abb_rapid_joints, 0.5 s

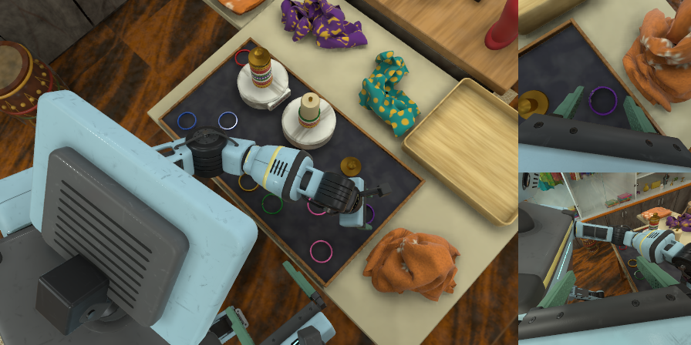R joints 77 33 0 139 -64 89 4, 304 -128 356, -3 92 -40, 100 2 -3, 110. L joints 95 -3 -68 67 -132 73 21, 615 -118 52, 37 -32 -87, -67 -74 -1, 72. Torso joints 385. Base. Camera 353 -151 1004, 11 29 -95, 80 -59 -9
T_ROB_R: MoveAbsJ [77.0,33.5,0.1,139.2,-63.8,88.7,3.6], vmax, fine, tool0;
T_ROB_R: g_MoveTo 110.0;
T_ROB_L: MoveAbsJ [95.4,-2.9,-68.4,67.4,-131.7,73.4,21.3], vmax, fine, tool0;
T_ROB_L: g_MoveTo 72.4;
Set_torso [384.5];
Set_base [0.0,0.0,0.0];

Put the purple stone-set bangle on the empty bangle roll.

T_ROB_L: MoveAbsJ [93.2,-2.6,-69.7,66.7,-133.0,70.9,21.3], vmax, fine, tool0;
